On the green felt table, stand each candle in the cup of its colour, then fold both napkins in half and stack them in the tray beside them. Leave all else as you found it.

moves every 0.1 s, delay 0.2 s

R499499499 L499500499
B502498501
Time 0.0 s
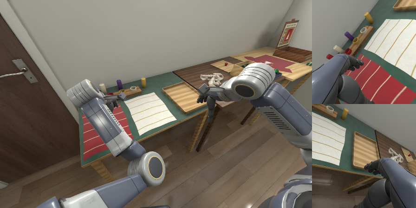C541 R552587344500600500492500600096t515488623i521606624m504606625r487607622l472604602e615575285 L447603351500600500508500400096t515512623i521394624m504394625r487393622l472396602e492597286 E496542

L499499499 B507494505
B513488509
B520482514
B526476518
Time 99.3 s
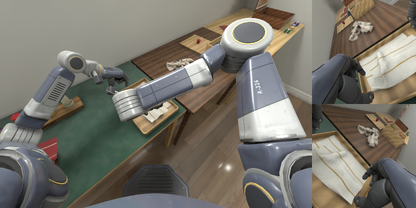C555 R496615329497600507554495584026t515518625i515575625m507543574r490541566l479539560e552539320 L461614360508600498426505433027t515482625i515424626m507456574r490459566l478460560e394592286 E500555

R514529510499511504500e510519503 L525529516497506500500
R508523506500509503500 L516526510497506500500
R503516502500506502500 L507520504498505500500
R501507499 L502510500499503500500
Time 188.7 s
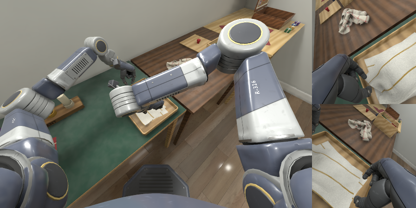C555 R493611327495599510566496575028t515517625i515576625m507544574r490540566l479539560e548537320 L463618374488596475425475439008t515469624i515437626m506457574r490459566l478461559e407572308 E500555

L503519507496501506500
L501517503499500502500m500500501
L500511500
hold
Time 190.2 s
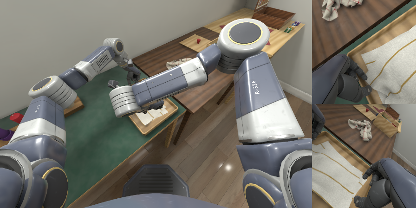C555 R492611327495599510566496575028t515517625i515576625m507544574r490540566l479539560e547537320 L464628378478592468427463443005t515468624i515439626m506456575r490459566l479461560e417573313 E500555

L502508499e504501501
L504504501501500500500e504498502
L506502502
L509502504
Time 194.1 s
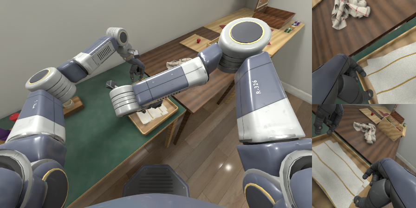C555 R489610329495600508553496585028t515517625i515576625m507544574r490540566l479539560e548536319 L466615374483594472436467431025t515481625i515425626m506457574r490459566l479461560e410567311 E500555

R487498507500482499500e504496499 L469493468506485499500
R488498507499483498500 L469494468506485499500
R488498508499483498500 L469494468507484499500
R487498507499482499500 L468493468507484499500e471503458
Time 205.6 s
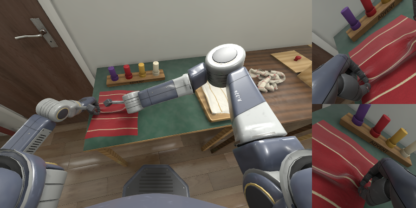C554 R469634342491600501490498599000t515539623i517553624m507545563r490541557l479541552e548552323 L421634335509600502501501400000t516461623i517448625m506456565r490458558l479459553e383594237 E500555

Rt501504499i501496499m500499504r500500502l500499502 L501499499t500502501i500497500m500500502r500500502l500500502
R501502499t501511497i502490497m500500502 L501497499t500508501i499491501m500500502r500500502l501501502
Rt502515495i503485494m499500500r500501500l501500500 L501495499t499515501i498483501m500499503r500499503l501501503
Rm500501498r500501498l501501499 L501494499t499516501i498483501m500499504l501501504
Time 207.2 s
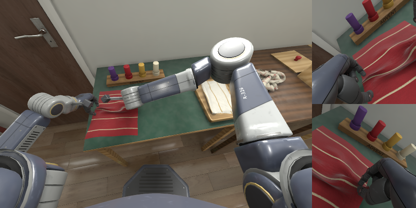C554 R469627342491600501490499599000t517539623i520553624m507545563r490543556l478542551e549547322 L421627335509600501501501400022t515479625i515427625m506457574r490460566l479461560e381591238 E500555

L501504508501500501500
L502504509
L502504508
L501506505
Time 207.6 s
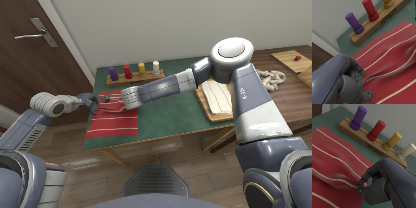C554 R469627342491600501490499599000t517539623i520553624m507545563r490543556l478542551e549547322 L421629337508600502501502400022t515479625i515427625m506457574r490460566l479461560e382592241 E500555

L501508501
L500508499e502502498
L500507499e501501498
L501506499e501502499
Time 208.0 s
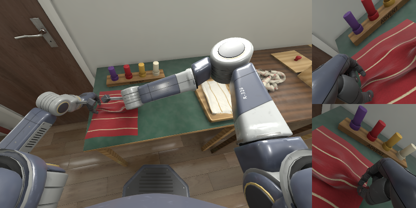C555 R469627342491600501490499599000t517539623i520553624m507545563r490543556l478542551e549547322 L421632339508600502501502400022t515479625i515427625m506457574r490460566l479461560e382593242 E500555

L501504499
L501502499
hold
hold
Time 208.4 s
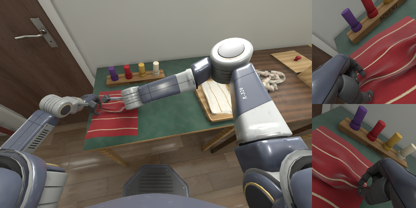C554 R469628342491600501490498599000t517539623i520553624m507545563r490543556l478542551e549548322 L421634339508600502501502400022t515479624i515427625m506457574r490460566l479461560e383594241 E500555

L501501500t501495500i500505500
L501501501
L501501502i500505500
L501502502t501499500i500505500
L501502502i500505500
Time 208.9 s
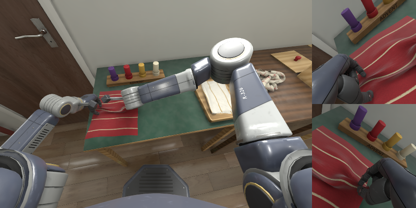C554 R469628342491600501490498599000t517539623i520553624m507545563r490543556l478542551e549548322 L421634340508600502501502400021t514480625i515431626m506457574r490460566l479461560e383594242 E500555

L500502503i500506500
L500502503i500506500
L501503502i500506500
Lt500495499i501506500
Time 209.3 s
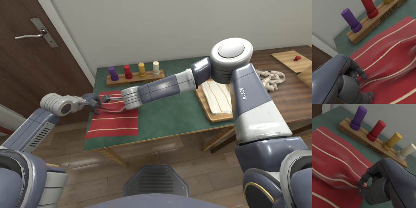C554 R469628342491600501490499599000t517539623i520553624m507545563r490543556l478542551e549548322 L421634341508600501501501400021t515484625i515438626m506457574r490460566l479461560e382593244 E500555

Lt500495499i501506500
Li501506500
Lt501496500i501507500
Lt500496500i501507499
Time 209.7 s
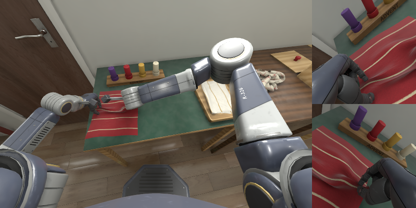C554 R469628342491600501490499599000t517539623i520553624m507545563r490543556l478542551e549548322 L421634341508600501501501400020t515485625i516443626m506457574r490460566l479461560e382594244 E500555

Li501508498
Lt501486498i501510496m500500499r500500499l500500499
Lt502477496i503517493m500500497r500500497l500500497
Lt503467492i505522488l501500497
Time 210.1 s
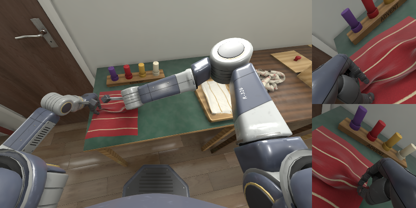C554 R469628342491600501490499599000t517539623i520553624m507545563r490543556l478542551e549548322 L421634341508600502501501400015t514484625i517452625m506457574r490460566l479461560e382594244 E500555

Lt503470492m500500497r500500497
Lt502476493m500500497r500500497l501499497
Lm500500497r500500497
Lt501496500i498491504m500500504r500500504l500500503
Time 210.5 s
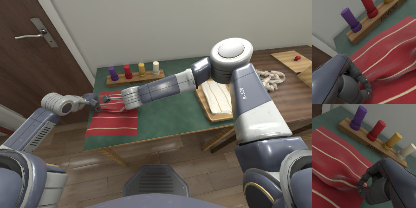C554 R469628342491600501490499599000t517539623i520553624m507545563r490543556l478542551e549548322 L421634341508600501501501400000t514472623i520465619m506457571r490460562l479461557e382594244 E500555

L500501502t502487497i500499500m500500503r500499503l500500503
L500500503t503477493i502510494m500499500r500499500l500499500
Lt503472491i503516490m500500497r500500497l500500497
Lt504475491m500500497r500500497l500500498
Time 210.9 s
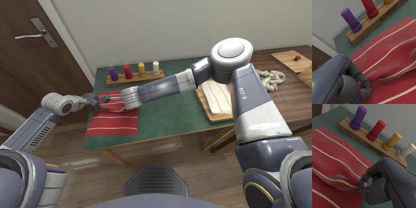C554 R469628342491600501490498599000t517539623i520553624m507545563r490543556l478542551e549548322 L421634341508600502501501400000t514470624i519461621m507457572r490460564l479460558e382594244 E500555

Lm500500497r500500497l500500498
L500500500m500500497l501499498
Lm500500497r500500497
Lm500500497l500499498
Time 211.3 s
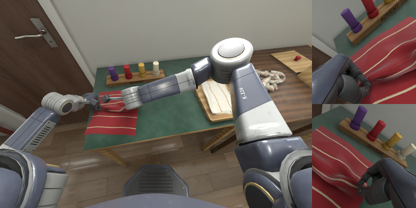C554 R469628342491600501490499599000t517539623i520553624m507545563r490543556l478542551e549548322 L421634342508600502501502400000t512467623i519462621m507456567r491460560l479460554e383594244 E500555

Lt506476491m500500497r499499498l500500498
Lm500499498l500500498
L500499499t505477492i503515491
L500496499t505486496i501504498m500500502r500500502l500500501
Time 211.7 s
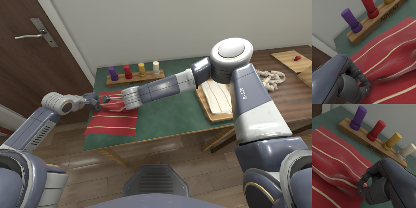C554 R469628342491600501490499599000t517539623i520553624m507545563r490543556l478542551e549548322 L421634342508600502501502400000t512467623i519461621m507456564r490459557l479459552e383594244 E500555

L501492500t504503500i498482504m500500506r501502503l501501505
L502488499t504514502i497470505m500500506r500501506l500501504
L502486499t503515501i497469503m500500506
L501485499i498479501m500501505r500500503l500500502
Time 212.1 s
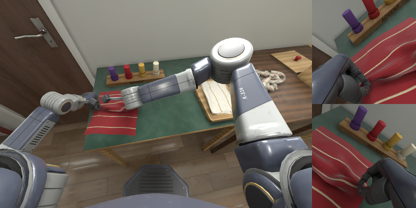C555 R469628342491600501490499599000t517539623i520553624m507545563r490543556l478542551e549548322 L421632342508600502501502400000t513467623i517453623m507456568r490460560l479460555e382593245 E500555

L501485499r500500502
L501487499t500501500m500500502r500500502l500500502
L501491499r500500502l500500502
L501495499
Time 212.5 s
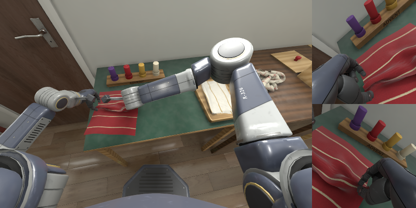C554 R469628342491600501490499599000t517539623i520553624m507545563r490543556l478542551e549548322 L421626342508600502501502400025t515481624i515426626m507457573r490460564l479460557e381590246 E500555

hold
hold
Ll501501501
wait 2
L500501499498499500500e498496503
L500503498496499500500e497494506
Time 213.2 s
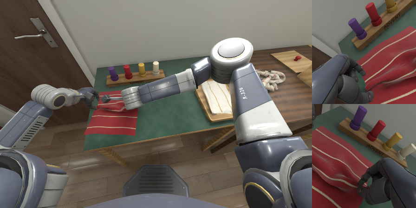C554 R469628342491600501490499599000t517539623i520553624m507545563r490543556l478542551e549548322 L421624342508600502501502400025t515481624i515425626m507456574r490460566l479461560e380590246 E500555

L500505497494499500500
L500506496492499499500
L499505497493499499500
L500504497495499500500
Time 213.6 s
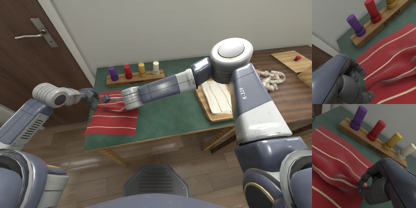C554 R469628342491600501490499599000t517539623i520553624m507545563r490543556l478542551e549548322 L421626341509599495502495400025t515481624i515425626m507456574r490460566l479461560e379587249 E500555

L501506498
L501510499
L500511499
L500509499
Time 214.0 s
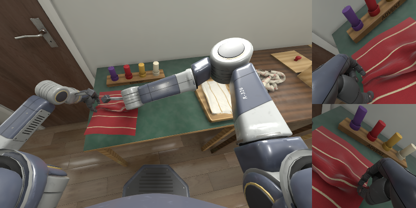C555 R469628342491600501490499599000t517539623i520553624m507545563r490543556l478542551e549548322 L420630340509599489503488401025t515481624i515425626m507456574r490460566l479461560e380588251 E500555

L501507499
L501504500
L500501504
L500501507
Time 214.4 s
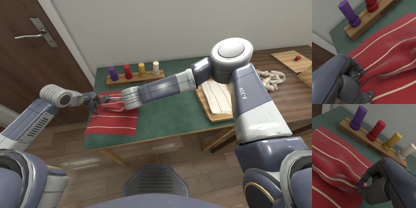C554 R469628342491600501490499599000t517539623i520553624m507545563r490543556l478542551e549548322 L420633340509599489504489401025t515481624i515426625m507456574r490460566l479461560e380590250 E500555

L500501510
L499500511
L499500510i499494501e499496511
L500500509i499493501e499496510
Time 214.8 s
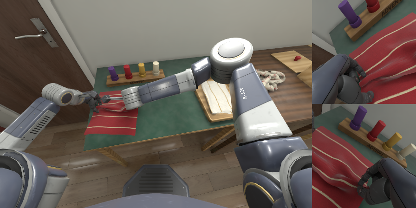C554 R469628342491600501490498599000t517539623i520553624m507545563r490543556l478542551e549548322 L420634343509599489504488401022t515481624i515430625m507456574r490460566l479461560e381589254 E500555

L500500505i499492501
L500500502i499491501
Li499490501
hold
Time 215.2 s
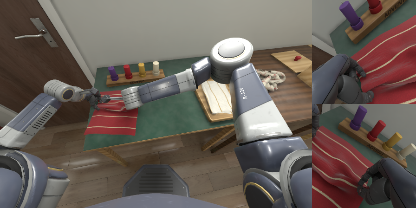C554 R469627342491600501490499599000t517539623i520553624m507545563r490543556l478542551e549548322 L419633346509599489504488401023t515481624i515429625m507456574r490460566l479461560e380588256 E500555

Li499491501
Li499491500
Lt500495500i499500501
L501501499501500500500t500494500i500504500
L502501498504499500500
L502501496507499500500t500495500i500507500
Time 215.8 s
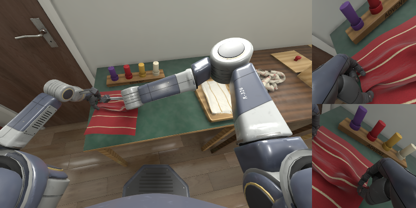C554 R469628342491600501490499599000t517539623i520553624m507545563r490543556l478542551e549548322 L419633347509599489504489401022t515478624i515427626m507456574r490460566l479461560e380588256 E500555

L503500495508499501500t500496500
L503499495507499501500t500496500i500507500
L503499497505500500500t500496500i501508500
L502499499503500500500t500496500i501507500
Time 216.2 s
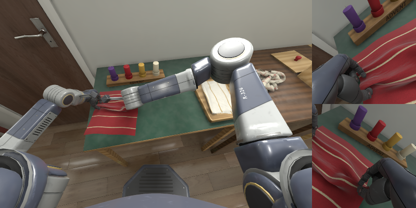C554 R469627342491600501490499599000t517539623i520553624m507545563r490543556l478542551e549548322 L420634346509600500505499400013t515472624i515433626m507456574r490460566l479461560e382593249 E500555

Lt500496500i501507500
L501499499t500495500i501507500
Lt500495500i501507500
Lt500495500i501508499
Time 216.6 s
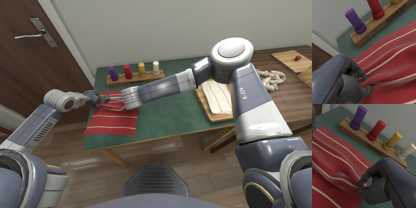C555 R469627342491600501490499599000t517539623i520553624m507545563r490543556l478542551e549548322 L420634345509600503505503400004t515468625i516441626m507456574r490460566l479461560e383594247 E500555

Lt500495500i501508498
Lt500494500
Lt500493499
Lt500495499i500502500
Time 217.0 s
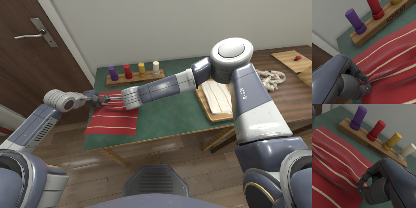C554 R469627342491600501490499599000t517539623i520553624m507545563r490543556l478542551e549548322 L420633345509600503505503400000t515464626i517448626m507456574r490460566l479461560e383594247 E500555

Lt501487496i502510497m500500499r500499499l500500499
Lt502480493i503518493m500500497r500500497l500500497
Lt502475490i504522490
Li504522490m500500497r500500497l501500497
Li504522490m500500497r500500497l501499497
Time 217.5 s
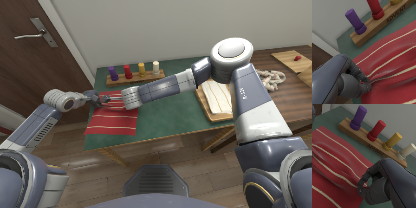C554 R469628342491600501490499599000t517539623i520553624m507545563r490543556l478542551e549548322 L420633345509600503505503400000t515463625i517449626m507456571r490460563l479461557e383594247 E500555

Lm500500497r500500497
Lm500500497r500500497l500500498
Lm500500497r500500497l500500498
Lm500500497l500500498
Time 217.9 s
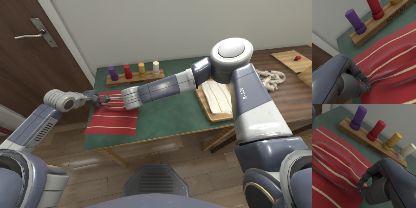C554 R469628342491600501490499599000t517539623i520553624m507545563r490543556l478542551e549548322 L420633345509600503505503400000t515463625i517449626m507456568r491460560l479460554e383594247 E500555

Lm500500497r499499498l500499498
Lm500500497
R500498499 L501498499m500499498l500499499
R500493499500501500500 L501492499500501500500r500498499l500499499
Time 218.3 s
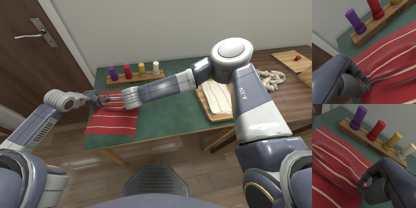C554 R469628342491600501490499599000t517539623i520553624m507545563r490543556l478542551e549548322 L420633345509600503505503400000t515463625i517449626m507456564r490460557l479460552e383594247 E500555

R500487500 L501484499499502500500m500499499
R501479499501501500500 L501477499499502500500l500499499
R501472499e503484498 L502471500500502500500r500499499e491482508
R500467499e504482497 L502466499500503500500
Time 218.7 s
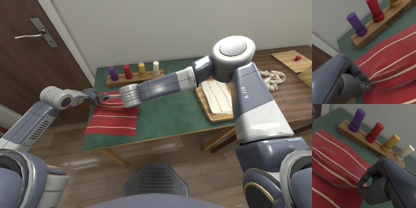C555 R469622342491600501491498600000t517539623i520553624m507545563r490543556l478542551e550545322 L420627345509600502503502400000t515463625i517449626m507455563r490458556l478459551e381591249 E500555

R500465499e505481496 L501463499500504500500
R501464499e504480495 L501461499500504500500
R501464499e505482495 L501459499500504500500
R501464499e505484495 L501458499500504499500
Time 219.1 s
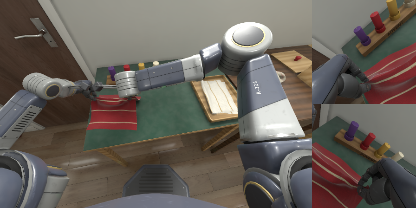C555 R469607342491600501492498600000t517539623i520553624m507545563r490543556l478542551e552536320 L421612345509600502498502400000t515463625i517449626m507455562r490457556l478458551e377581252 E500555

R501464499 L501458499499505499500
R500464499e505496499 L501459500500505500500
R500466499500500501500e504500500 L501461500500504500500
R501475500e503503501 L501469499500503500500
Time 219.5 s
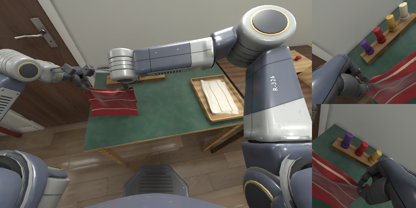C554 R468589342491600501491498600000t517539623i520553624m507545563r490543556l478542551e554531318 L421591345510600501490502400000t515463625i517449626m507455562r490457556l478458550e375571256 E500555

R501482500e501508503 L501478499500502500500
R501491499 L501488499
hold
hold
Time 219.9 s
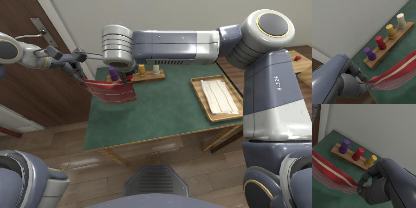C555 R468583342490600501492498600000t517539623i520553624m507545563r490543556l478542551e555533319 L421583345510600500488502401000t515463625i517449626m507455562r490457556l478458550e374565259 E500555

hold
hold
hold
hold
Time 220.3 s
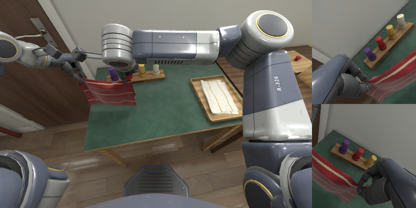C555 R468583342490600501492498600000t517539623i520553624m507545563r490543556l478542551e555533319 L421584345510600500488502401000t515463625i517449626m507455562r490457556l478458550e374565259 E500555

hold
hold
hold
hold
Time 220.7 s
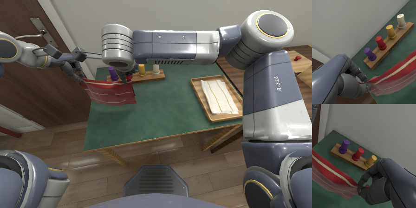C555 R468583342490600501492498600000t517539623i520553624m507545563r490543556l478542551e555533319 L421584345510600500488502401000t515463625i517449626m507455562r490457556l478458550e374565259 E500555

hold
hold
hold
hold
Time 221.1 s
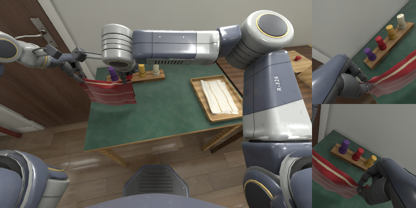C555 R468583342490600501492498600000t517539623i520553624m507545563r490543556l478542551e555533319 L421584345510600500488502401000t515463625i517449626m507455562r490457556l478458550e374565259 E500555

hold
hold
hold
hold
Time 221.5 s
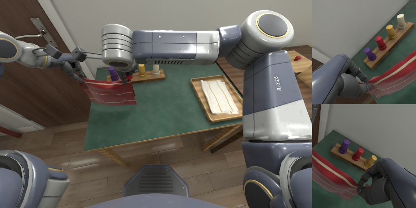C555 R468583342490600501492498600000t517539623i520553624m507545563r490543556l478542551e555533319 L421584345510600500488502401000t515463625i517449626m507455562r490457556l478458550e374565259 E500555

hold
hold
hold
hold
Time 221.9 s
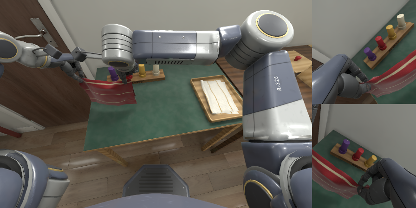C555 R468583342490600501492498600000t517539623i520553624m507545563r490543556l478542551e555533319 L421584345510600500488502401000t515463625i517449626m507455562r490457556l478458550e374565259 E500555

hold
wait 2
B500499499
B503496492
B508490480
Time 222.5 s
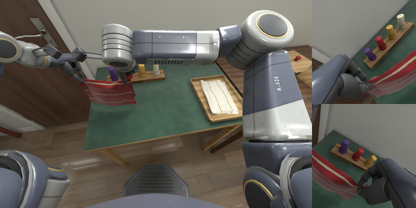C555 R468583342490600501492498600000t517539623i520553624m507545563r490543556l478542551e555533319 L421584345510600500488502401000t515463625i517449626m507455562r490457556l478458550e374565259 E500555

B513482467
L504499502 B518475455
B522470445
B524466436
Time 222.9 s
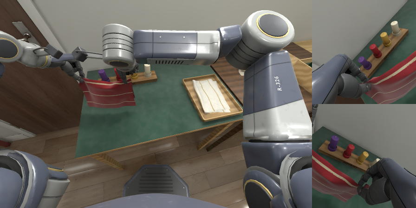C554 R469583343490600501492498600000t517539623i520553624m507545563r490543556l478542551e552533319 L421584346510600500488502401000t515463625i517449626m507455562r490457556l478458550e373565255 E500555

B525463431
B526461428
B527460427
B527461428
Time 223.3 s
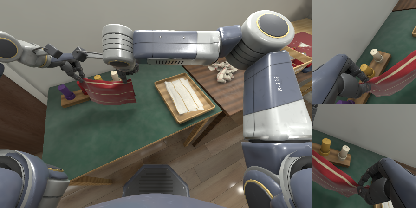C555 R469583342490600501492498600000t517539623i520553624m507545563r490543556l478542551e555533319 L421584345510600500488502401000t515463625i517449626m507455562r490457556l478458550e375565259 E500555

B525464433
B522468439
B519472448
B516478459
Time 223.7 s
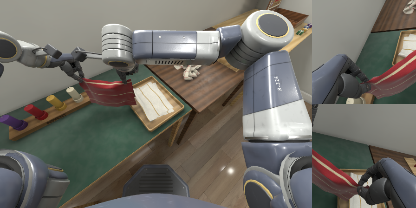C555 R468584342490599501492498600000t517539623i520553624m507545563r490543556l478542551e554533318 L421584345510600500488501401000t515463625i517449626m507455562r490457556l478458550e374565258 E500555

B511485471
B506492484
hold
hold
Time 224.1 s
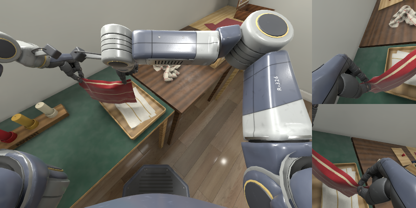C555 R468583342490599501492498600000t517539623i520553624m507545563r490543556l478542551e553533318 L420583345509600500488501401000t515463625i517449626m507455562r490457556l478458550e373565258 E500555

hold
hold
L503500501500501500500
hold
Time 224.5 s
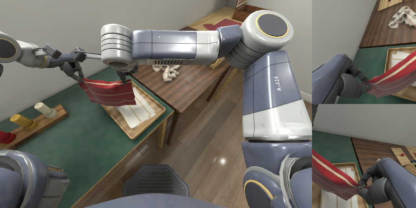C554 R468583342490600501492498600000t517539623i520553624m507545563r490543556l478542551e555533319 L421583345510600501488502401000t515463625i517449626m507455562r490457556l478458550e374565259 E500555

hold
hold
hold
hold
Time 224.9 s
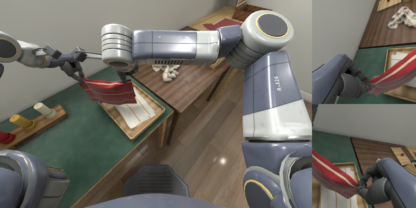C555 R468583342490600501492498600000t517539623i520553624m507545563r490543556l478542551e555533319 L421584345510600500487502401000t515463625i517449626m507455562r490457556l478458550e374565259 E500555

hold
hold
hold
L501499499
